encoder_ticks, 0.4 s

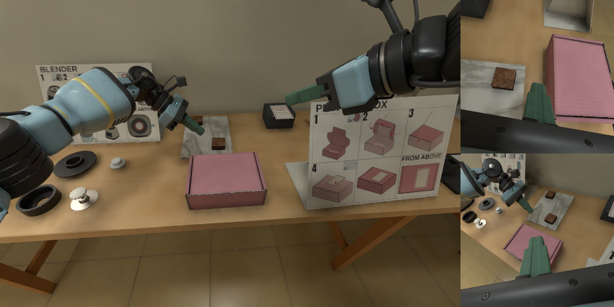R joints 117 51 -59 124 -101 67 32, 510 -114 331, 59 58 -57, 70 -71 0, 0. L joints 117 21 -90 44 -47 74 -76, 677 99 139, -2 -71 -71, -100 4 0, 0. Torso joints 390. Base. Head 0 43. Camera 203 1 478, 73 0 -68, 0 -100 0
3379,2629,1378,3458,900,2812,2408,0,3380,2282,1018,2552,1514,2888,1187,0,390,0,0,2048,2048,2535

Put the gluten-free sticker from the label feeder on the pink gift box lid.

3378,2630,1378,3457,901,2810,2406,0,3379,2279,1018,2547,1514,2889,1186,0,390,20,-64,2081,2047,2535
